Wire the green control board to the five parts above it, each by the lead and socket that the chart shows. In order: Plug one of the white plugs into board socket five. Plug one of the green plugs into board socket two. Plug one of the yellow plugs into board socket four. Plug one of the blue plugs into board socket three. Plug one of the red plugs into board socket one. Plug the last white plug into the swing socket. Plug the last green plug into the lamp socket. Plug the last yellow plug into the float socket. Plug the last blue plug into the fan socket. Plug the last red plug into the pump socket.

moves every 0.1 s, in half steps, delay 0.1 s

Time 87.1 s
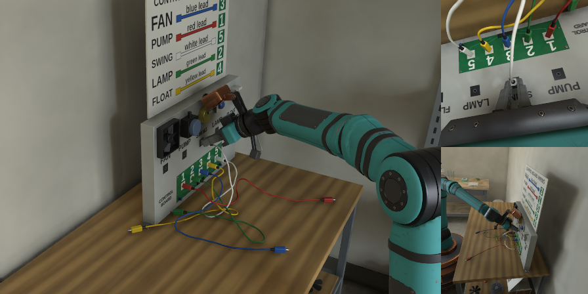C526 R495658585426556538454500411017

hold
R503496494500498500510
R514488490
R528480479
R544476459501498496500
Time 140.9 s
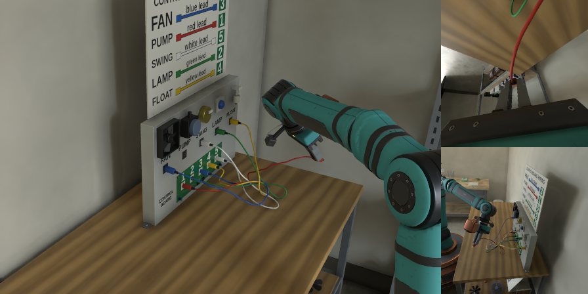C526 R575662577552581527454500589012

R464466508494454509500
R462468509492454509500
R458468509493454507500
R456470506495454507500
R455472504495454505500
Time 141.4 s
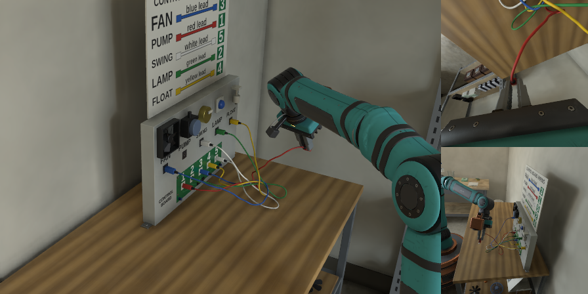C526 R567655580535586538426501567012

R455474502497454506500
R455476502497454504500
R453478502498454502500
R451480499500452500500
R450482497500452500500
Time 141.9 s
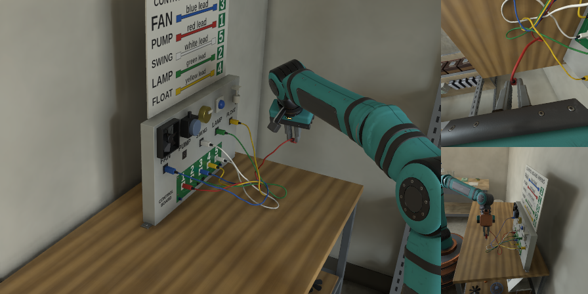C526 R557650581518588544407500538012

R448484493502452500500
R447484488504454501500
R444486484506454501500
R443486477508454501500
R440488473510454502500
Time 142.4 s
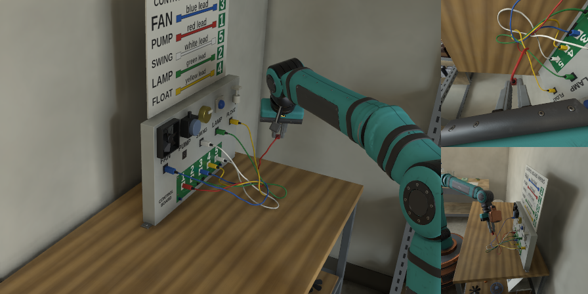C526 R545648580502587550400500503012

R439492469512454502500
R434496460511454504500
R430496447511454504500
R425498433511454504500
R418500424511454506500
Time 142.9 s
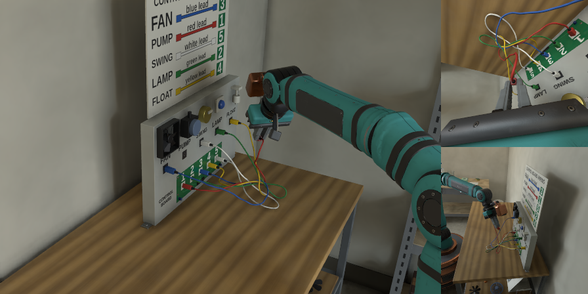C526 R531647572482582554405501468012

R420500425511454508500
R421502431511454508500
R429504444511456508500
R433512457510456510500
R436518470510454512500
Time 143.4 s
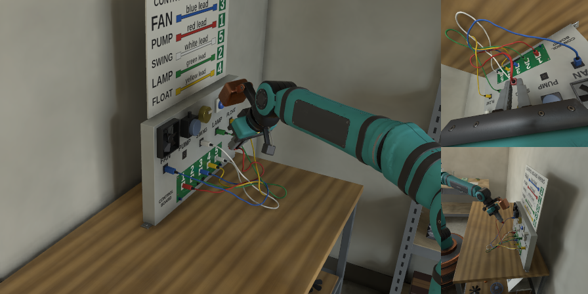C526 R513648558461576552421501438012

R440524481510454514500
R440528493510456514500
R438532505511460518500
R436530517513466521500
R439526521514474525500
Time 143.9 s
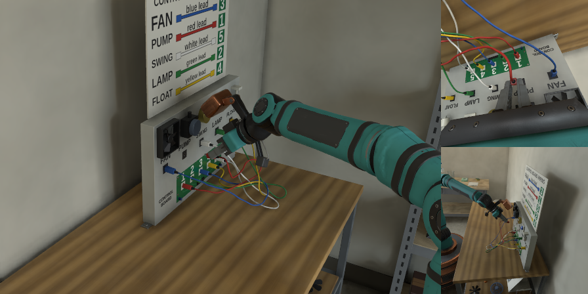C526 R500654556438567541445501416012

R450518519512482523500
R463512516509490518500
hold
R491498503503500505500
hold
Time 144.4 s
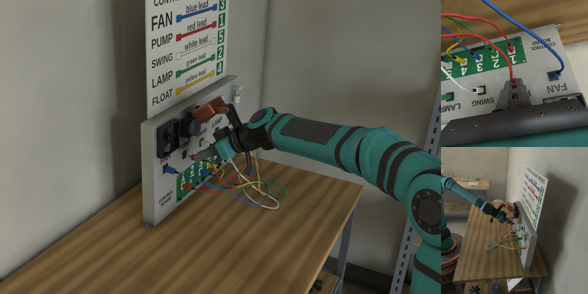C526 R491658560426555538454500411012

hold
hold
R494500501498500500500
R489500504
R485500505498498500500
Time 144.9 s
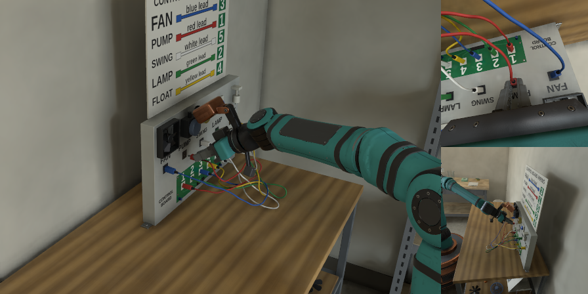C526 R490658561426555539454500411012

R485498505
R485496505
R482498507502500502500
R481500507
R478500508
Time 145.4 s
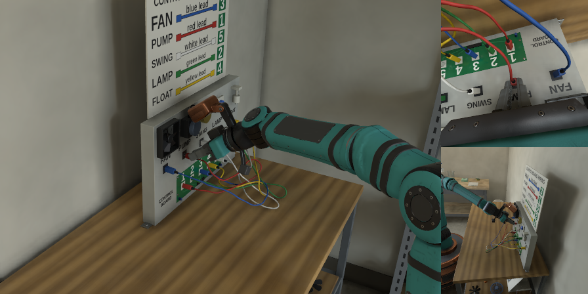C526 R487658563426555538455500411012

hold
R485500505
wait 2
R496498499
R503496496500500500500
R505496497
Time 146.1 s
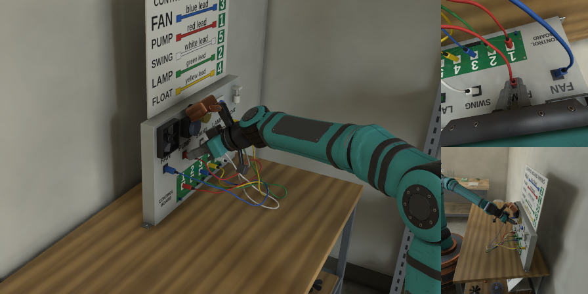C526 R486658563426555538455500411012

hold
hold
R501496496500500500500
hold
R501496496500500500510
hold
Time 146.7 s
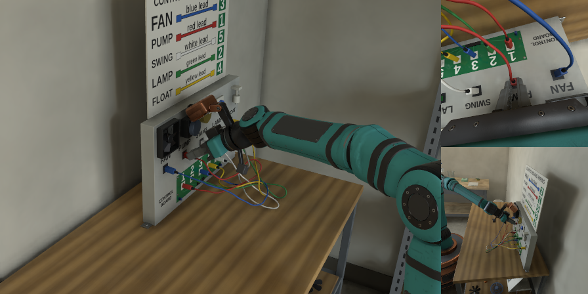C526 R486658563426556538455500411012

R503496496
hold
R509494494500500500540
R521486487500502498540
R543474477497504491524
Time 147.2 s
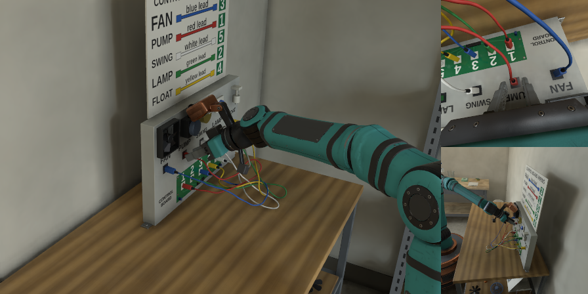C526 R486658563426556538455500411043

R565464469495506483500
R580458462491508474500
R589456457486512467500
R593456456485514461500
R597456457483516458500
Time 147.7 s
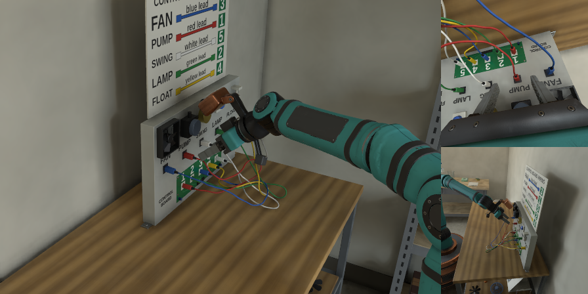C526 R500651556436567538451501413067

R598454455483516458500
R598456455483518458500
R596454454484520463500
R596452454485522469500
R589454457485522481500
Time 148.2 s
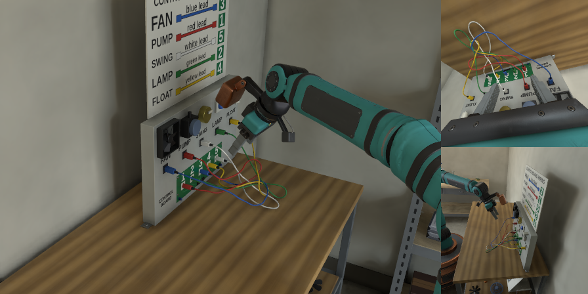C526 R520642547463586534441507419067

R576456461488522498500
R558466470489520506500
R541476477490516508500
R523486486491510503500
R510492492
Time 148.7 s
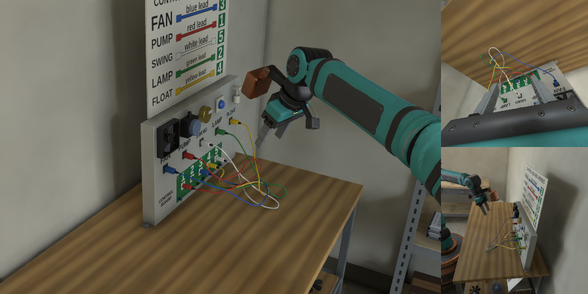C526 R536634539472591531430502429067

hold
hold
hold
hold
hold
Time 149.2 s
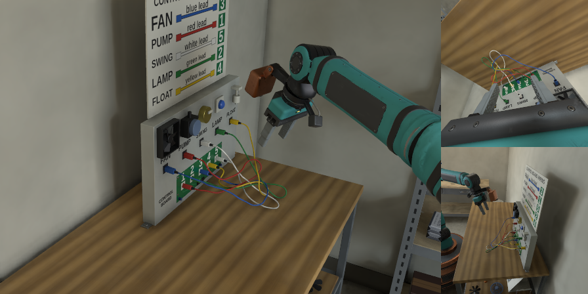C526 R537633538472592529428500430067

hold
hold
hold
hold
hold
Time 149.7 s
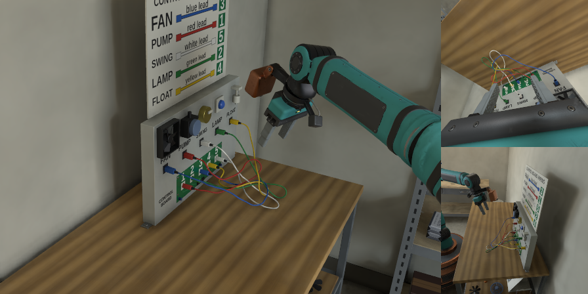C526 R537633538472592529428500430067

done
